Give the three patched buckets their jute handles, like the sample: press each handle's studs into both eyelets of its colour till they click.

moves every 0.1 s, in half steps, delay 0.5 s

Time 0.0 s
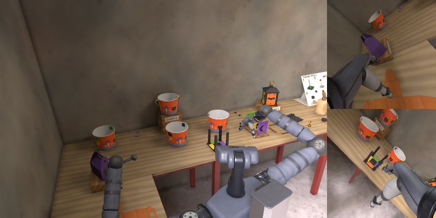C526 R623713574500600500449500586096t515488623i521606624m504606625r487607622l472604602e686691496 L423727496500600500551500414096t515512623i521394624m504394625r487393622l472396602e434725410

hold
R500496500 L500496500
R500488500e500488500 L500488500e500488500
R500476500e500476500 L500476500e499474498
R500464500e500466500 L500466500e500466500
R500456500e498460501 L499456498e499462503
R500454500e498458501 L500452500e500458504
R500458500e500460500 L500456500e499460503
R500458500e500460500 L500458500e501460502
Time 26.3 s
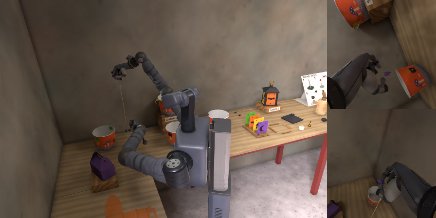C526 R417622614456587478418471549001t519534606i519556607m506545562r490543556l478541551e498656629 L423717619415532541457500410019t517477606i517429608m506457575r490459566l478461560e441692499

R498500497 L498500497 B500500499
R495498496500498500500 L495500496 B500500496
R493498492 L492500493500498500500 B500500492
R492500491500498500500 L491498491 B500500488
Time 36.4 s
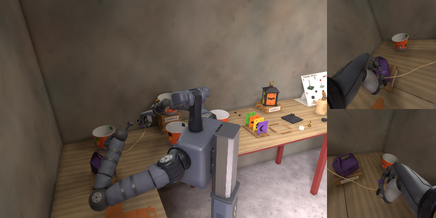C526 R458697587467590473417485553001t518534606i519556608m506545562r490543556l478541551e555689632 L423697533506594535583515446001t518466606i519445608m507455563r490457556l478458551e421696435

B467503419
B467503422
B468503424
Lt501483490l500500499 B469503426
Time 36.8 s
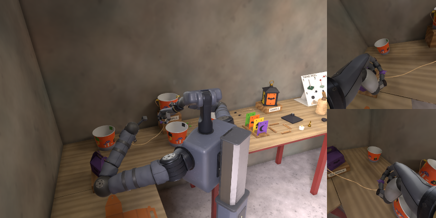C526 R490697596461590481431485571001t518534606i519556608m506545562r490543556l478541551e594689618 L444697551514594532569515429001t518466606i519445608m507455563r490457556l478458551e421696455

B471502430
B473502435
B475502440
B478502446
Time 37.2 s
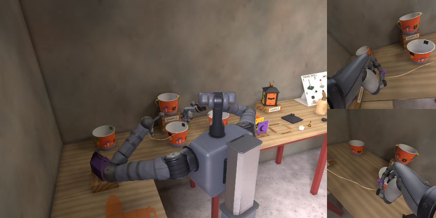C526 R528697596458590491450485585001t518534606i519556608m506545562r490543556l478541551e635689592 L473697564521594528549515414001t518466606i519445608m507455563r490457556l478458551e427697477

R497500499 L497500499 B481502454
B484501462
B488501470
R497500502 B492501478
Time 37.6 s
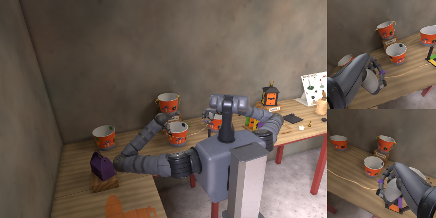C526 R561697589457590501470485594001t518534606i519556608m506545562r490543556l478541551e665689562 L500697569527594523529515406001t518466606i519445608m507455563r490457556l478458551e436697495

L498500501 B495501486
R497502504500498500500 L497500502500498500500 B500501492
B509501486
B520500471
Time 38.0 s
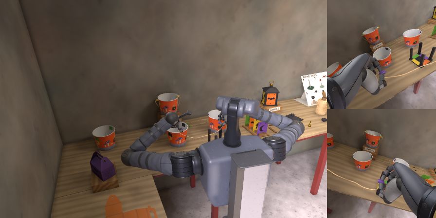C526 R582697580457590507484485598001t518534606i519556608m506545562r490543556l478541551e680689538 L518697570530594519515515402001t518466606i519445608m507455563r490457556l478458551e444697505

R501502506 L501504506 B530499451
R506504506t502509496i502491495 L507504508 B538498437
B545498430
R504500500t501507497i501493496 L505500502500502500500 B548497426
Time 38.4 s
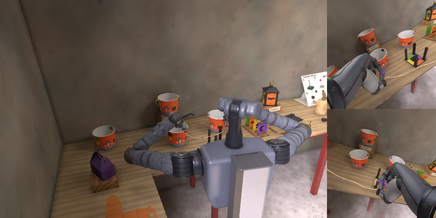C526 R587697577458590509488485598001t518534606i519556608m506545562r490543556l478541551e684689532 L523697569530594518512515402001t518466606i519445608m507455563r490457556l478458551e447696508

B548497425
B544497430
B539497439
B531498451
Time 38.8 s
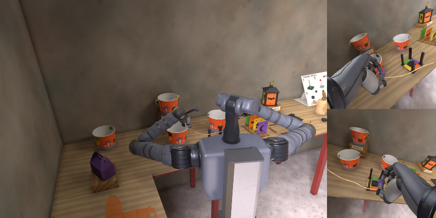C526 R600697586459590513499485599001t518534606i519556607m506545562r490543556l478541551e691689530 L536697586532594514501515401001t518466606i519445608m507455563r490457556l478458551e453697534

R498498497 L497496495 B520498468
B509499485
R493496495t501508496i502492495 L492496493502498499500
Rt501510495i502490494
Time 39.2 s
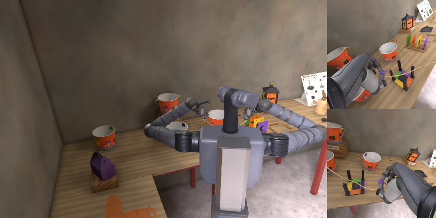C526 R627697598463590521519485597001t518534606i519556607m506545562r490543556l478541551e704689524 L564698611535594507480515403001t518466606i519445608m507455563r490457556l478458551e472697576

Rt501507497i502493496 L497500499
Ri501493496
hold
R500500500
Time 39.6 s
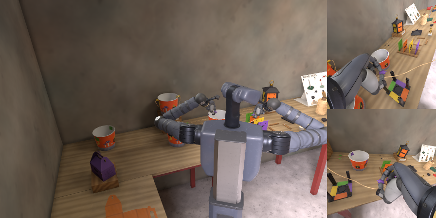C526 R642698601465590525529485594001t518534606i519556607m506545562r490543556l478541551e710689518 L580698620535594503469514406001t518466606i519445608m507455563r490457556l478458551e485697596

hold
hold
hold
hold
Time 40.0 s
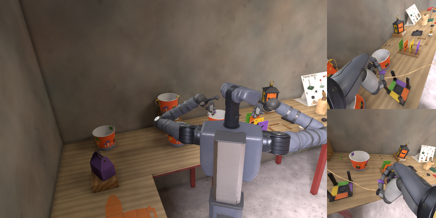C526 R641697601465590525529485595001t518534606i519556607m506545562r490543556l478541551e710689519 L579697620535593504471515406001t518466606i519445608m507455563r490457556l478458551e484697595

hold
hold
hold
hold
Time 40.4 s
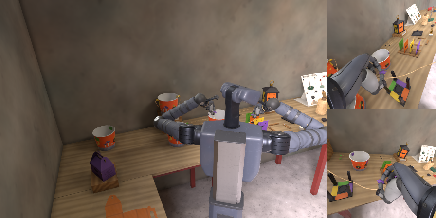C526 R640697601465590525529485595001t518534606i519556607m506545562r490543556l478541551e710689519 L579697620535593504471515406001t518466606i519445608m507455563r490457556l478458551e484697595

hold
hold
hold
hold
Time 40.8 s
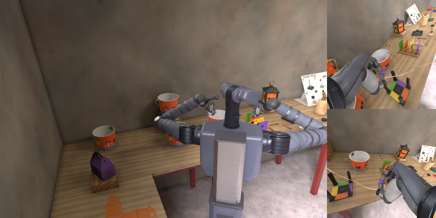C526 R640697601465590525529485595001t518534606i519556607m506545562r490543556l478541551e710689519 L579697620535593504471515406001t518466606i519445608m507455563r490457556l478458551e484697595

R496504509 L496504509
R488510520 L489510522
R480520539500502500500 L480520541
R471528555 L471530560502502499500
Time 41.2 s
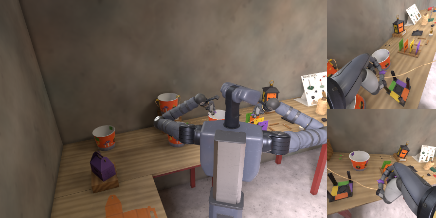C526 R640697601465590525529485595001t518534606i519556607m506545562r490543556l478541551e710689519 L579697620535593504471515406001t518466606i519445608m507455563r490457556l478458551e484697595

R461538574502502499500 L464538580502504499500
R455544587503504498500 L457544595
R452548594t501510495i502491495 L454548602502502499500
R451550596502504499500t501511494i502490494 L454550602
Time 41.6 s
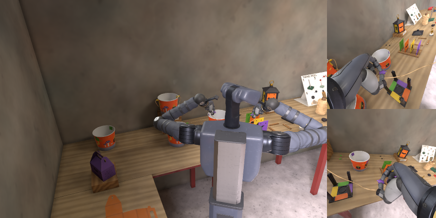C526 R639698603465590525529485595001t518534606i519556607m506545562r490543556l478541551e709690522 L578698622535593504471515406001t518466606i519445608m507455563r490457556l478458551e483697594

R459550594502504499500t501513493i502488493e443522562 L459548599502502499500
R466546590502504499500t502515492i503486492e445514554 L470544595
R481540584500504500500t502516491i503485490e451512543 L487540587
R494536579500504500500t502517490i501484489e456508536 L503536579501498502500
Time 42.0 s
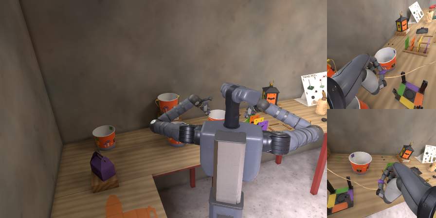C526 R632706618466590526531484594001t518534606i519556607m506545562r490543556l478541551e701695535 L571706638535593504469515406001t518466606i519445608m507455563r490457556l478458551e477700589

R507534574498504501500e462504530 L517534571499496503500
R517530571498502501500t503517490e464500529 L525530566497496502500
R520528569498502501500e466498526 L531528563497496502500
R519528567497502499500 L531528563497496502500
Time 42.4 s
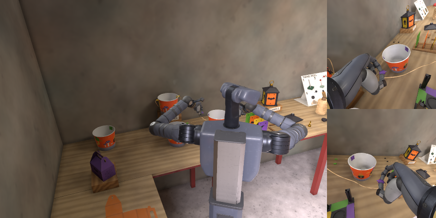C526 R622717638467590527533484593001t518535606i521556607m506545562r490543556l478541551e688700550 L562717660536593503467516407001t518466606i519445608m507455563r490457556l478458551e477703588

R520528564497502499500 L531528560498496501500
R519526563497504502500 L530524557498496501500
R518520552498504501500 L525520548498496501500
R514514541499502498500 L519514538498496501500
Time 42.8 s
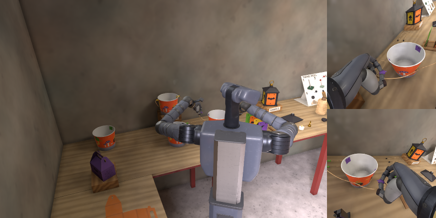C526 R622725655467591526534486593001t518535606i519556607m506545562r490543556l478541551e679701557 L564725676535594502469514406001t518466606i519445608m507455563r490457556l478458551e488705594

R510508526t502515492i503486491 L513508523
R506504515500500500500t501511495i501490494l500501499 L507504512
Rt501507497i501493496 L503502505
hold
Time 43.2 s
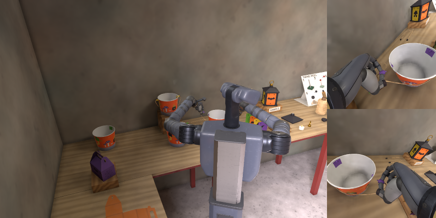C526 R626731669467592523536489593001t518535606i519556607m506545562r490543556l478541551e670700563 L570731690534594501471511405001t518466606i519445608m507455563r490457556l478458551e502704601

hold
R500500500l500500501
L500500500
R498508501500502500500 L500508500
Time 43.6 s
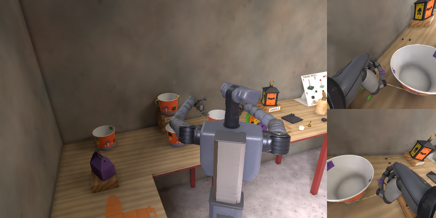C526 R628734675468592522536490593001t518535606i519556607m506545562r490543556l478542551e664699566 L573733696533594500473510404001t518466606i519445608m507455563r490457556l478458551e510703603

R497514499499502498500 L504516500
R494520501 L506522499
R492520502499502498500 L508522498498502501500
R490518503 L508518498
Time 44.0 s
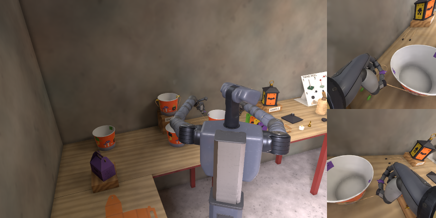C526 R628734676468592523536490593001t519534606i519556607m506545562r490543555l478542551e664699566 L573734696533594500473510404001t518466606i519445608m507455563r490457556l478458551e511703603

R490512503499500498500 L512512498
R489506504 L511508496
R489500504 L511502496
R490500503 L511500496
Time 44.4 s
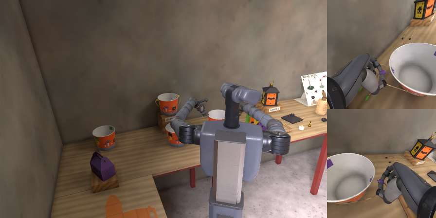C526 R628737676469592522537490592001t519534606i519556607m506545562r490543555l478542551e663700567 L574737696533594500472510404001t518466606i519445608m507455563r490457556l478458551e512704603

R490500503 L511498496
R489498504500504500500 L511498496500498500500
R486498503500506500500t501508496i502492496 L513498495500496500500
R486500503501506502500t502510495i502490494 L515500494502494499500
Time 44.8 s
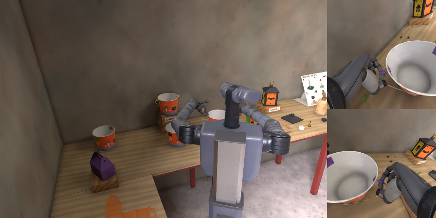C526 R625740677470593522538491592001t519534606i519556607m506545562r490543555l478542551e660700567 L576740695533594499472509405001t518466606i519445608m507455563r490457556l478458551e513705603

R486500503501506502500t502512494i502488493 L515500494502494499500
R485500502t503514493i503487492
Rt503515492i502485491
Rt504517490i501483489
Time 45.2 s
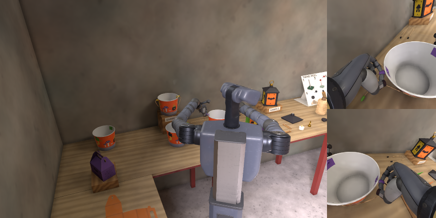C526 R624739678471593522540491591001t518534606i519556607m506545562r490543555l478542551e657700568 L578740695533594500473509404001t516465606i519444608m507455563r490457556l478458551e514705603

Ri504484489
hold
hold
hold
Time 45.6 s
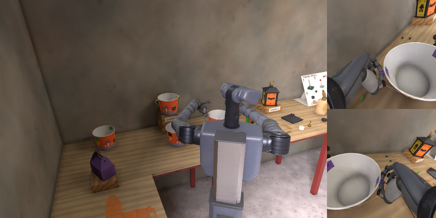C526 R623739678471593524543490590001t516535606i519556607m506545562r490543555l478542551e656700569 L578739694533594502476510403000t515465606i519444608m507455563r490457556l478458551e513706603

R488500502500504500500 L513500495499496498500
R483500503501508502500 L517502493499494498500e501498502
R479500503501508502500 L518502492499492498500
R477500504501508502500 L521500493499492498500
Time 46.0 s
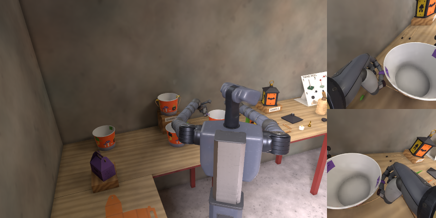C526 R623740678471593524543490590001t516535606i519556607m506545562r490543555l478542551e656700569 L579739694533594502476510403000t515465606i519444608m507455563r490457556l478458551e514706603

R477500504501506502500 L523500492500494500500
R475500505501504502500 L523500492500498500500
hold
L521500493
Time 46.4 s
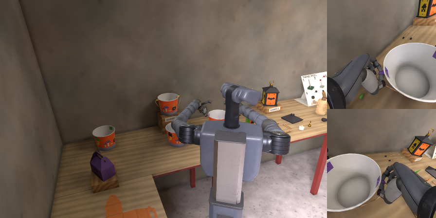C526 R623740678472593525547490588001t516535605i519557607m506545562r490543555l478542551e655700569 L579740694533594503480510402000t515465606i519444608m507455563r490457556l478458551e513706603

hold
hold
R478498501 L521500493499496498500
R476498502500500500500 L521498493499492498500
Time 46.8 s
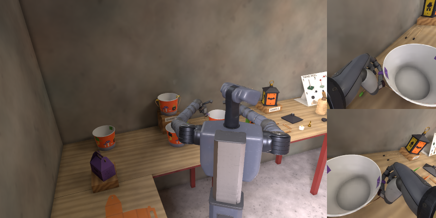C526 R622740679473592527551490585001t515535605i519557607m506545562r490543555l478542551e654700569 L579740694533594504485509402000t514465606i519444608m507455563r490457556l478458551e513706603

L523498492502492499500
R474498503501500502500 L525500491502492499500
L525500491499494498500
R474498503 L526500490499498498500
hold
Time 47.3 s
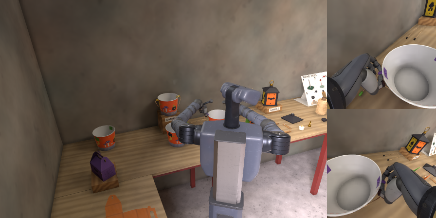C526 R622740679473592527552490585001t515535605i519557607m506545562r490543555l478542551e654700569 L579740694534594505488509401000t514465606i519444608m507455563r490457556l478458551e513706603

hold
hold
R479498500500494500500 L517500493500510500500
R487498498500490500500e506494499 L511500496500516500500
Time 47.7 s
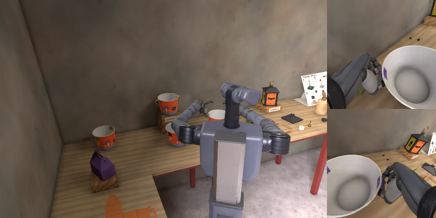C526 R622740679473592527553491584001t514535605i519557607m506545562r490543555l478542551e653700570 L580740694533594507495509401000t513465605i518444608m507455563r490457556l478458551e513706602

R494498497502486499500 L504498500501520502500
R500498496502488499500 L498498501501520502500
R504498495500490500500 L497498502501514502500
R505500497 L495498503501510502500
R505500497499498498500t502513493i503488493
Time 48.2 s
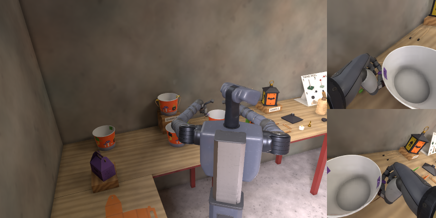C526 R622740679473592527552491585001t514535605i519557607m506545562r490543555l478542551e653700570 L580740694534594506493509401000t513465605i519444608m507455563r490457556l478458551e513706602

Rt501510495i502491495l501500499
R504500500500500500500t500512494i502489494
Rt501514492i503487492l501500500
Rt501515491i503485491
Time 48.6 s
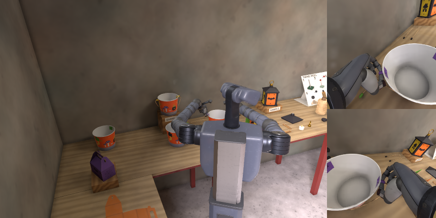C526 R622739678471592525545490589001t517535606i519556607m506545562r490543555l478542551e657700569 L579740694534594502480509402000t516465606i519444608m507455563r490457556l478458551e513705603

Rt501513493i502488493 Lt502487493i503513492
Rt500504498i501496498 L497500499500500500500t501495498i501505498
R502500499500498500500t500499500i499501500 L497500499500502500500t500501500i500499500
Rt500498500i497502500 L500500500t500502500i500498500
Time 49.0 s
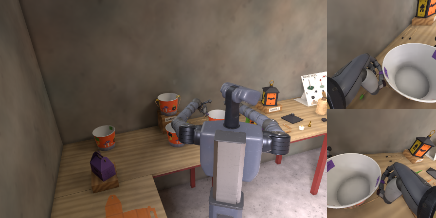C526 R623739678471593525543490590001t517535606i519556607m506545562r490543555l478542550e657700569 L579739694533594502478509403000t516465606i519444608m507455563r490457556l478458551e513705603

R500500500t500496501i499503500 Lt500503499i500497499
Rt500495501i499504500 Lt500505501i500497500
Rt500491500i498510500m500499505r500498504l500498503 Lt500510501i498488499m500501505r500500503l500501503
Rt500495499m500499506r500499503l500499503 Lt501506501i499491500m500502507r500501504
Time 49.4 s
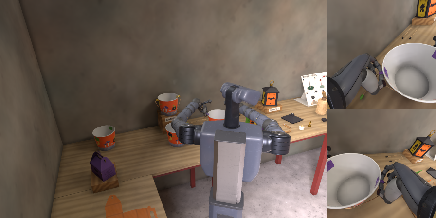C526 R623740678471593525544490589001t517535606i522556608m506545562r490543555l478542551e657700569 L579739694533594502478510403001t516466606i519444608m507455563r490457556l478458551e513705603

Ri499505500m500500506r500498507l500499504 Lt501502499m500501509r500502507l501502506
Rm500500506r500499504l500499502 L500498500i500499500r500501504l501501503
R500494500m500499505l501497504 L500494500m500499504r500500504
R502486499m500499504r500500502l501498503 L497486499r500500502l500500502
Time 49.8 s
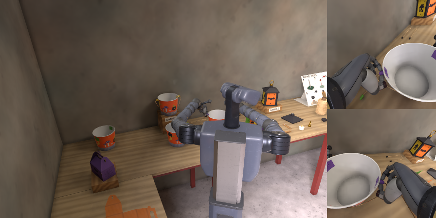C526 R623740678471593524543490590007t517531607i519560608m506545562r490543555l478542551e657700568 L579739694533594501477509403006t516469606i519441608m507455563r490457556l478458551e513705603

R507472496m500499503l501499504 L492472502r500500502
R514458492r500500502l500500502 L486458503r500500502
R522442490m500500501r500500502 L476440502l500500502
R526430485l500500501 L467428498500498500500r500501501
